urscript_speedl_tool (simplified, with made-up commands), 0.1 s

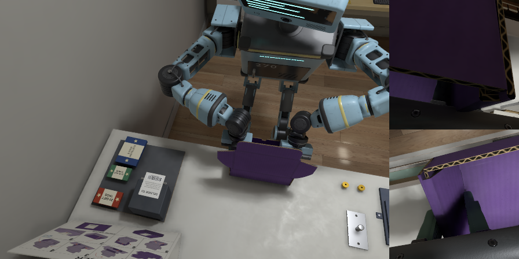R 97 964 515, 1 100 -6, 97 -2 -22, 28. L 299 970 426, -13 81 -57, 98 0 -22, 9. Base. Camera 1812, -6 83 55, 100 7 0

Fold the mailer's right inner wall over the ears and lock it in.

right: speedl(in_tool([-0.001, -0.005, 0.007, 0.03, 0.08, 0.00]), a=5)
right: rq_move(222)
left: speedl(in_tool([0.000, 0.000, 0.000, 0.00, 0.00, 0.00]), a=5)
left: rq_move(255)
set_base([0.000, 0.000, 0.00])
